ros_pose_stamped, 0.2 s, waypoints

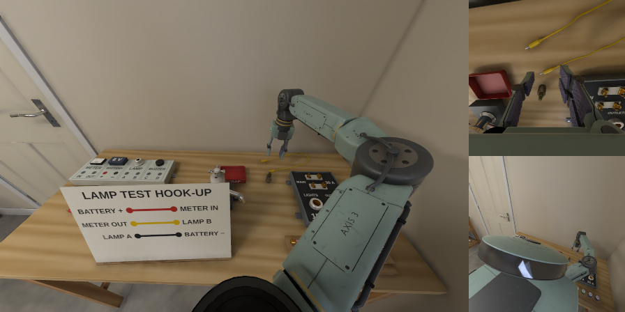R 824 -69 105, 0 6 -100, 5 -100 -6, 46. Base. Head 10 40. Camera 240 15 548, 76 14 -64, 18 -98 0
pose: {position: {x: 0.8237, y: -0.0691, z: 0.1051}, orientation: {x: -0.999, y: -0.025, z: -0.001, w: 0.029}}
gripper: {position: 0.0459}
base: {forward: 0.0000, left: 0.0000, turn_left: 0.000}
head: {pan: 0.178, tilt: 0.690}

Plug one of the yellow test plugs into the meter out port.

pose: {position: {x: 0.8341, y: -0.0645, z: 0.0971}, orientation: {x: -0.996, y: 0.089, z: 0.004, w: 0.026}}
base: {forward: -0.0005, left: 0.0003, turn_left: 0.000}
